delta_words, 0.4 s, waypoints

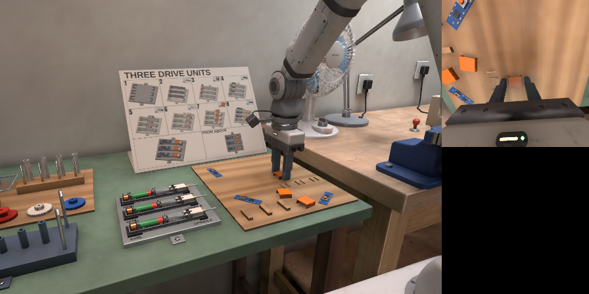R 157 311 692, 0 100 0, -37 0 93, 39. Camera 1172, 0 33 94, 100 0 0

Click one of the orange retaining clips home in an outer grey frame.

R right 0 cw 1 close 39
